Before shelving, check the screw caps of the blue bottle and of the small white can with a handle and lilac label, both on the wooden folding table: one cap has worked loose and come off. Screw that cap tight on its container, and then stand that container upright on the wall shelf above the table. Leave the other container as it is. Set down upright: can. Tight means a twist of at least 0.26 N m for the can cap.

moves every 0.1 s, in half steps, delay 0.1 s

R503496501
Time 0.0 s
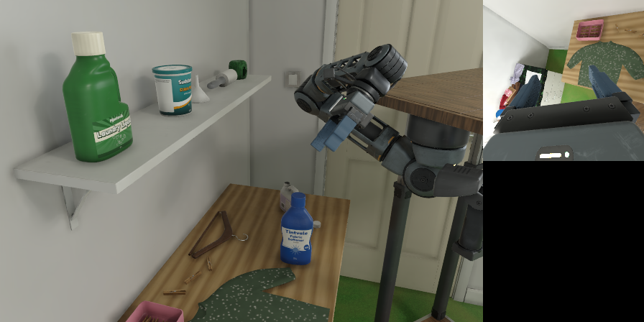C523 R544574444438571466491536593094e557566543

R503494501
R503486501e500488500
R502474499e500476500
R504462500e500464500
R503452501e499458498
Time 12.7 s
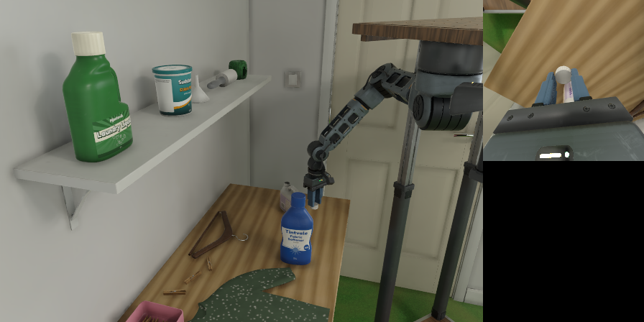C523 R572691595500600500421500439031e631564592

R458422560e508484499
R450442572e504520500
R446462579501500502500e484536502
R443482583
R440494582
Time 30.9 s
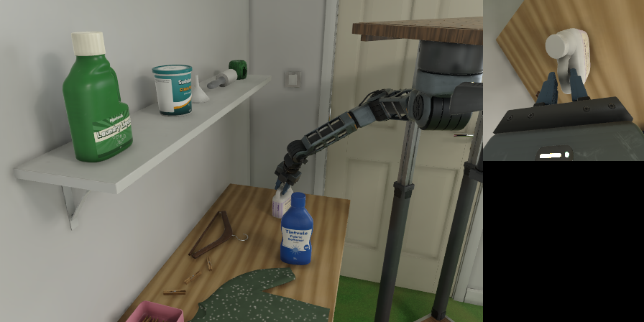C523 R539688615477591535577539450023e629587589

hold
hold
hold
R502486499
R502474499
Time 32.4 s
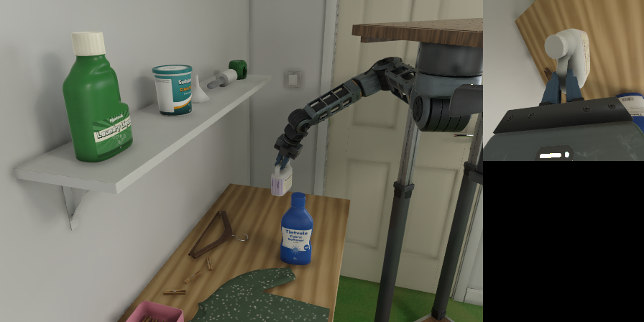C523 R536654601473591532581539457015e632558592

R482422415500484500500
R482424415500484500500
R482424415500484500500
R482424415500484500500
R482424415501484502500
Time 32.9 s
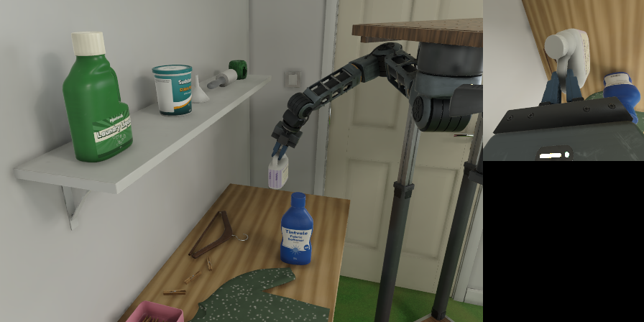C523 R530632577469591528587539469015e627546590

R482424417503486501500e469466492
R480426418500484500500e465478492
R479424418500484500500e464500496
R478426417500484500500e459494492
R478424417501484502500
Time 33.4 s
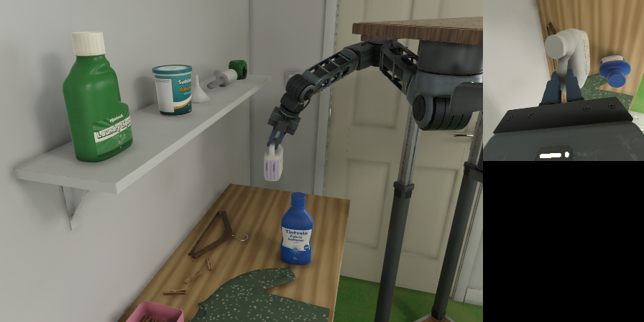C523 R524613555466591524590539482015e619539588

R476424417501484502500e450480484
R476426417500484500500e444498486
R476426417500484500500e442486481
R476426417500484500500e440476475
R476424417501484502500e433494475
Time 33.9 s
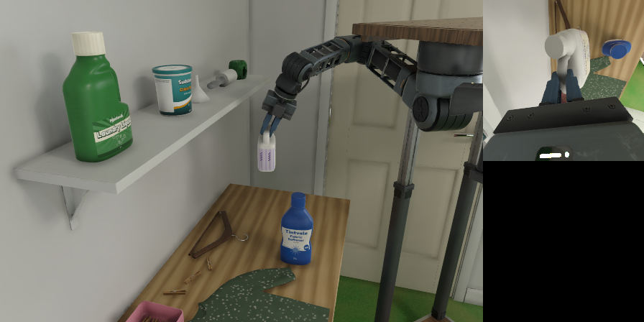C523 R517595534463591518592539495015e605535584

R476424417501484502500e435494473
R476424417501484502500e429498469
R479424418500484500500e425500464
R478426417500484500500e427492459
R476426417501484502500e425496453
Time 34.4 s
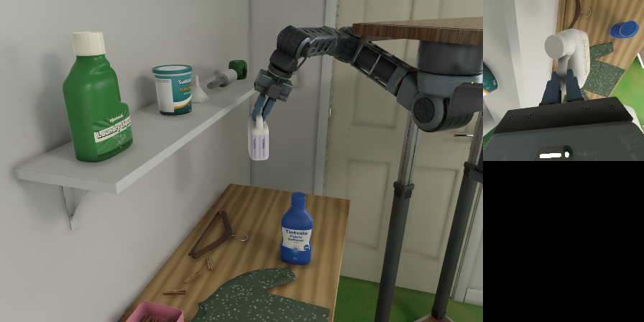C523 R510576512460591513592539508015e587533576

R476424417501484502500e426496448
R476426417500484500500e425496442
R478426417500484500500e430488438
R478426417501484502500e442476434
R476424417501484502500
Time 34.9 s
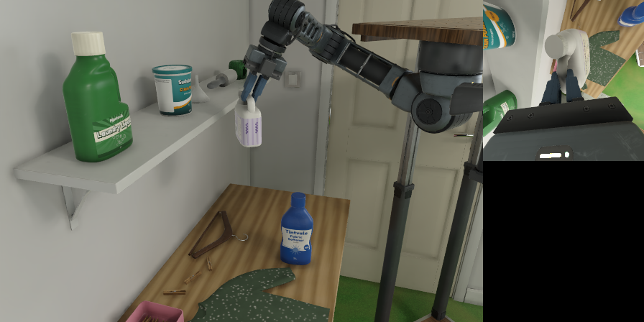C523 R503557490459591507590539521015e567531562

R472424419501484502500
R462428425498484501500
R447434432499484503500
R426446448501486502500
R411456467501488502500
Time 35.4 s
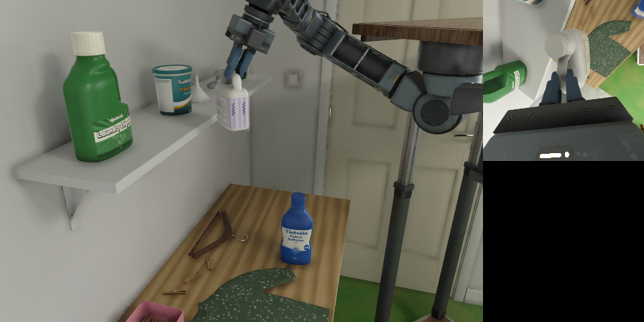C523 R492539470458591500586539534015e556521543

R398472489501492502500
R393486505499494503500
R394496518499496503500
R398500523501496502500
R409500520
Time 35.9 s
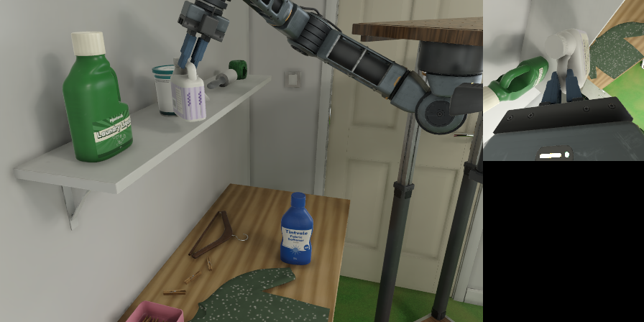C523 R466534467459591497583539540015e547520526

R427502516501498502500
R452500513
R470498511
R488496507
hold
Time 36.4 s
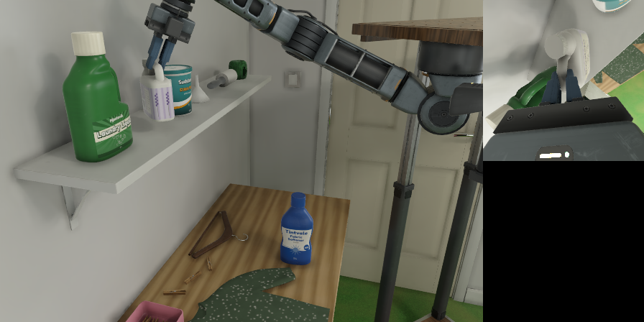C523 R449534471458591496582539542015e543521514

hold
hold
R503504501
R503512501
R503522501
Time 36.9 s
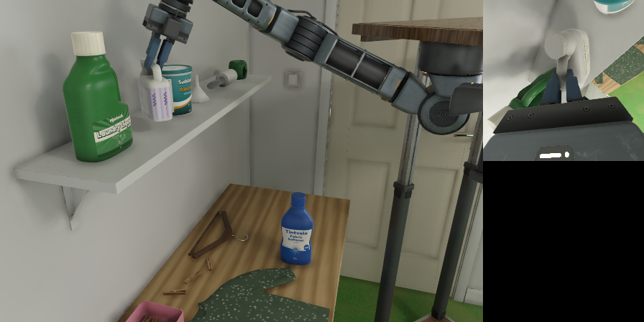C523 R448535471458591497582539542015e542522514

R504528500
R504526500
R504518500
R504512500
R504510499
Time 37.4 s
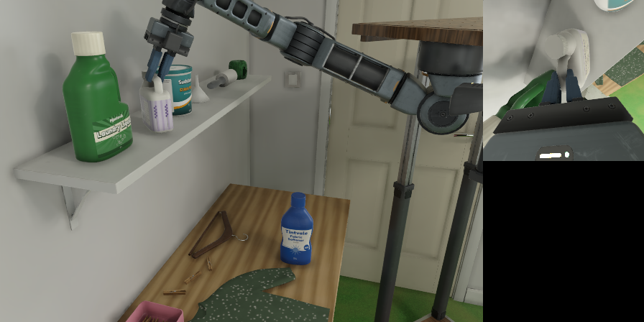C523 R448542471458591497582539542015e542526518

hold
hold
hold
R502502499500500500525
hold
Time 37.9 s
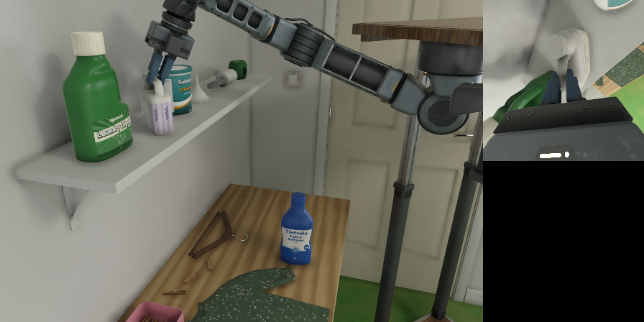C523 R448543471458591497582540542015e542526519

hold
hold
hold
hold
R504494500500500500503
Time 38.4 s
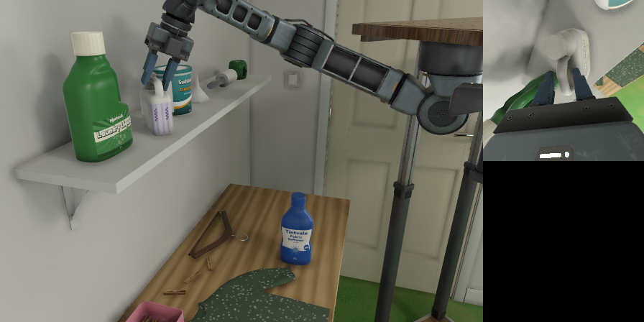C523 R448544471458591497582540542040e542527519

R507488502
R513476501500500500508
R522460501
R534446500500500500512
R556440495
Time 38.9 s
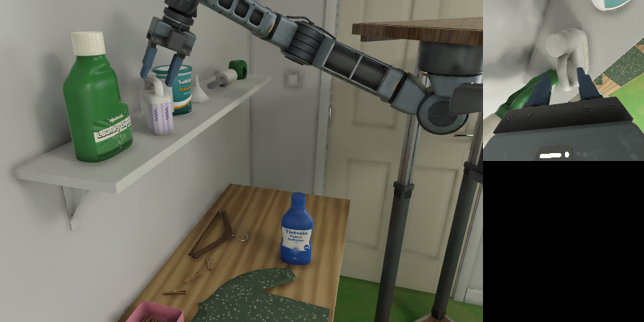C523 R450540472458591497582540542051e543524519

R576442487500500500512e520474527
R593456481
R598468477500500500506
R587478476
R572484480
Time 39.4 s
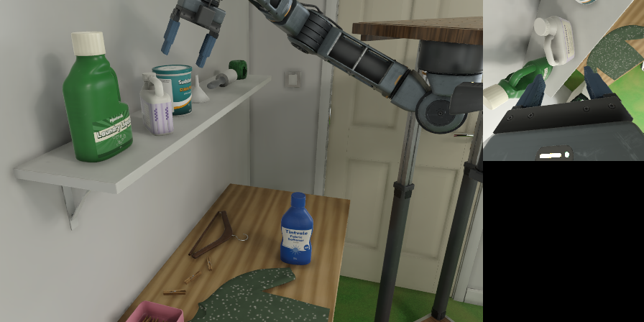C523 R469528468457590497582540542078e549518527

R551490488
R533490492
R516494498
R508496499499500498503
hold
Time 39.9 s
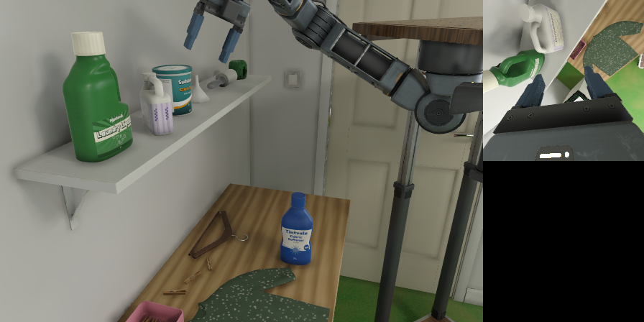C523 R480526464458590497582540542078e552515530

hold
hold
hold
hold
hold
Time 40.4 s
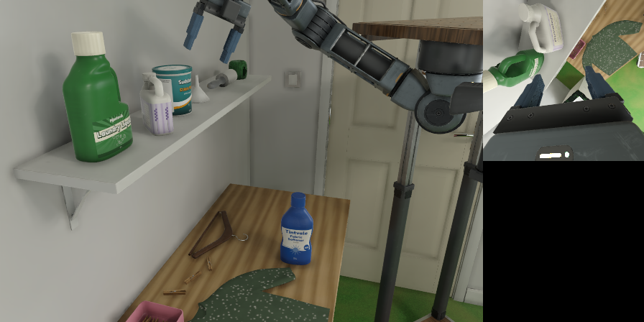C523 R480526464458591496582539542081e552515530

hold
hold
hold
hold
hold
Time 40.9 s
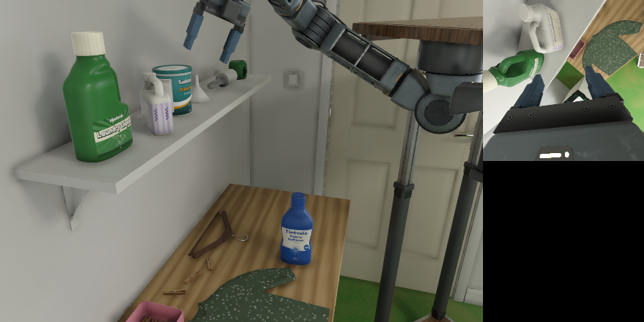C523 R480526464458591496582539542081e552515530

done
